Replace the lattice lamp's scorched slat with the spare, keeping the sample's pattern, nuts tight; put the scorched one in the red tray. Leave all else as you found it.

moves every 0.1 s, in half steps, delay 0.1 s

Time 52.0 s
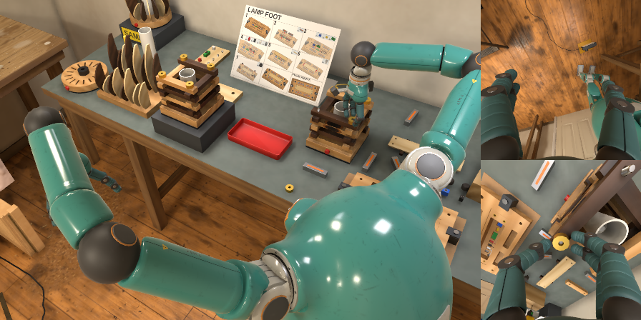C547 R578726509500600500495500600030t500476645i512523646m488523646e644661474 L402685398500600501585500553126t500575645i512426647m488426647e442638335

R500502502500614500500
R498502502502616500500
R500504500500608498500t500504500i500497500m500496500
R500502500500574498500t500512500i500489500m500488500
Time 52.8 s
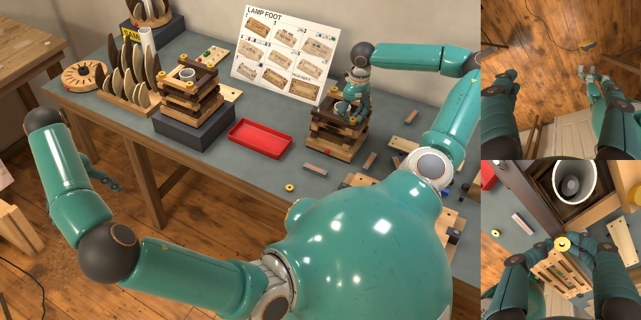C547 R578727509500600500591500541019t500481647i512516647m488518648e643661474 L402685398500600501585500553126t500575645i512426647m488426647e442638335

R498500498500408500500t500522490i500490494m500486493
R500498498500390500500t500515494i500493497m500490496
R502498500500384502500t500513495
R502498500500382502500m500489496
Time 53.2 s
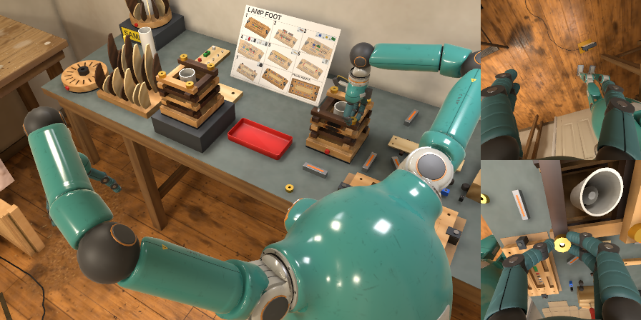C547 R578727509500600500555500584017t500483645i512516645m488518646e643661474 L402685398500600501585500553126t500575645i512426647m488426647e442638335

R502498502500382500500t500514495m500488496
R502498502500384500500t500516493i500491497m500487495e500498498
R502498502500384500500t500518492i500490497m500485495
R502498504500384502500t500519491i500490496m500485494
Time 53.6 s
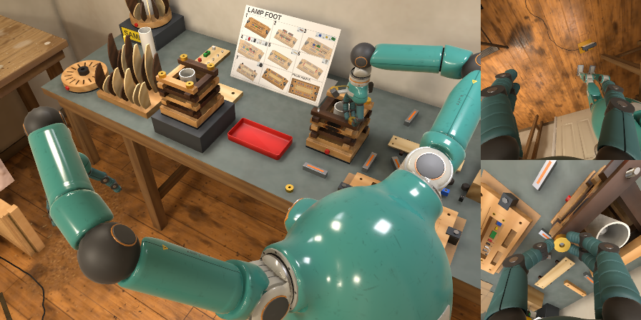C547 R578727508500600500471500596017t500482645i512516645m488517646e644661474 L402685398500600501585500553126t500575645i512426647m488426647e442638335

R502498504498384502500
R502498504500382500500
R499498506500384500500e498500502
R499498506500384502500
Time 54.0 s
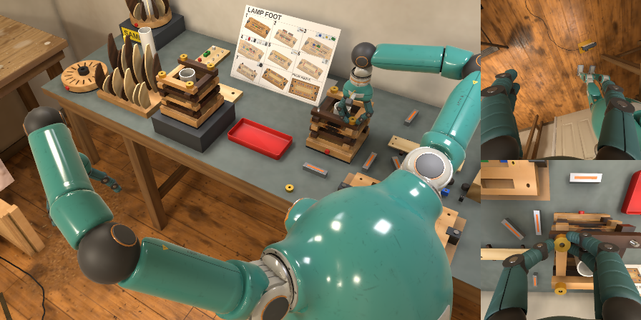C547 R579727508500600500408500540017t500483645i512516645m488517646e644662474 L402685398500600501585500553126t500575645i512426647m488426647e442638335

R497498506500384502500
R497498506500382502500e498498500
R495498505500382500500
R496498503502382500500
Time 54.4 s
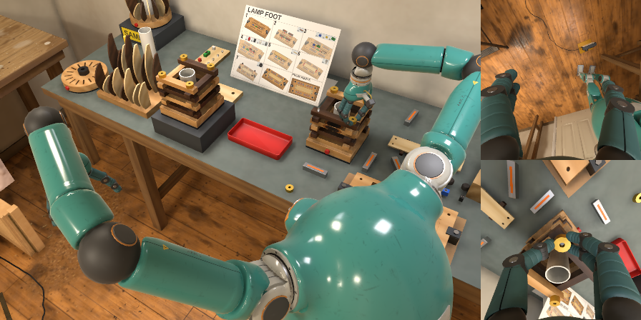C547 R579727509500600500410500456017t500483645i512516645m488517646e644663474 L402685398500600501585500553126t500575645i512426647m488426647e442638335

R496498503500384502500
R494498503500384502500
R494498501500384500500e494496501
R494498501500382500500
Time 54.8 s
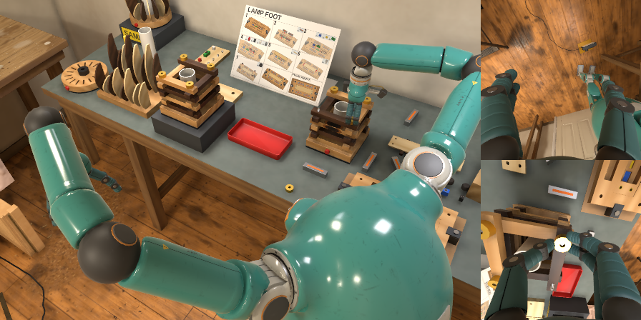C547 R579727509500600500476500403017t500483645i512516646m488518646e644663474 L402685398500600501585500553126t500575645i512426647m488426647e442638335

R494498499500382502500
R494498499500382502500
R496498498500390502500t500513495i500492498m500488496
R496498498500430500500t500505499i500497500m500496499
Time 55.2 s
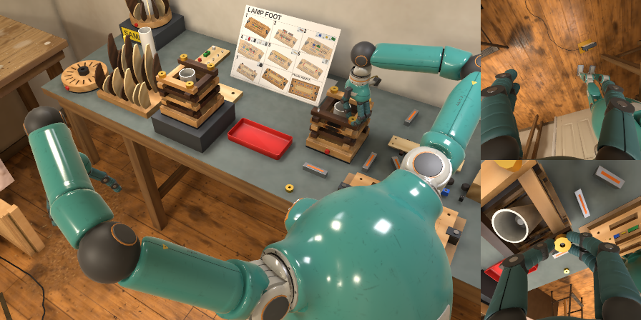C547 R578727510500600500559500419017t500483645i512516646m488518646e644664475 L402685398500600501585500553126t500575645i512426647m488426647e442638335

R498498498500472500500t500499500i500501500m500501500
Rt500498500i500502500m500502500
Rt500497499i500503499m500503499
R498500500500500500500i500503500m500503500
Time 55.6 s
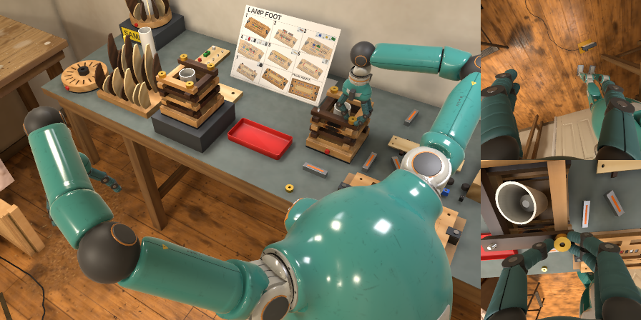C547 R578727509500600500582500442021t500481645i512518646m488520647e644664475 L402685398500600501585500553126t500575645i512426647m488426647e442638335

Rt500498500
Rt500498500
R500498500500506500500t500497500i500502500m500501500
R500498500500518500500t500498500
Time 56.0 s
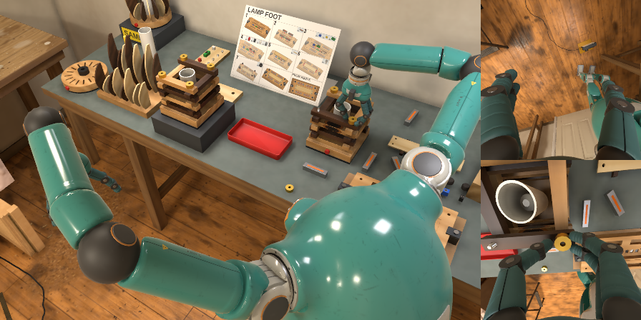C547 R578727509500600500582500442026t500479645i512521646m488522647e644664475 L402685398500600501585500553126t500575645i512426647m488426647e442638335

R502498500500556500500e501492494
R502498502500594500500t500499501i500501501
R502498502500610500500
R502500500500614498500
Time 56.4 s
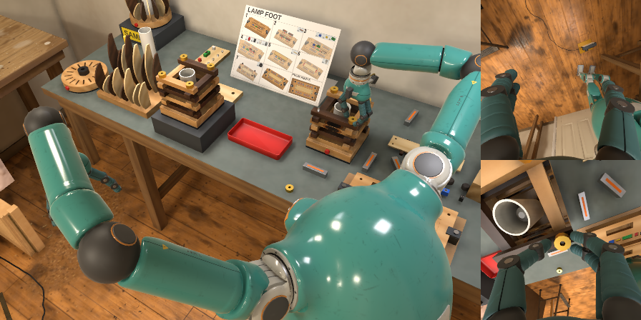C547 R578726509500600500553500415029t500476645i512522646m488523647e644663474 L402685398500600501585500553126t500575645i512426647m488426647e442638335

R502500500500616498500
R500500498500616500500e498496498
R502500498500616500500
R502498500500614500500
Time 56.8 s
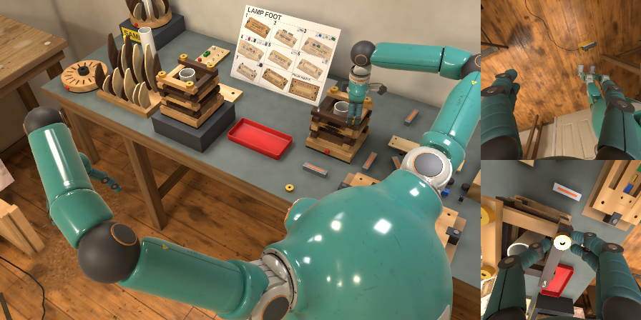C547 R578726509500600500470500404030t500476646i512523647m488523647e644663474 L402685398500600501585500553126t500575645i512426647m488426647e442638335

R502500500500616498500
R500500498500616498500e498494498
R500502498500614500500
R500500498500616500500
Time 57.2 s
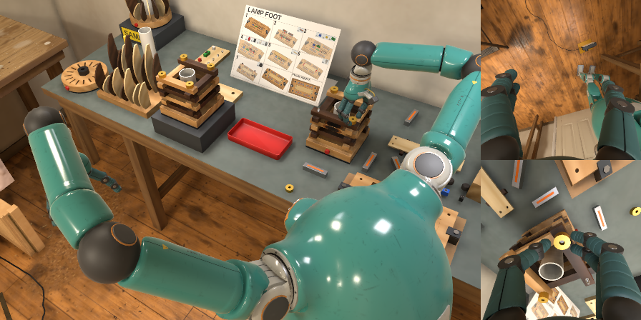C547 R579726509500600500409500460030t500476646i512523647m488523647e644662474 L402685398500600501585500553126t500575645i512426647m488426647e442638335

R500500498500616498500
R498500500500614498500
R498500500500616500500e498492496
R500500498502616500500
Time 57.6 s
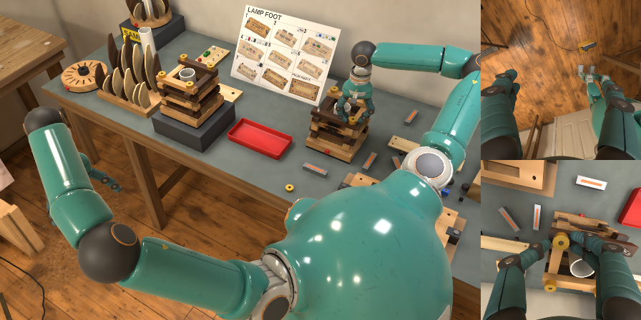C547 R579726509500600500410500543030t500476646i512523647m488523647e644662474 L402685398500600501585500553126t500575645i512426647m488426647e442638335

R500500498502614500500
R498500500500614500500
R498500500500616500500
R498500500500616498500
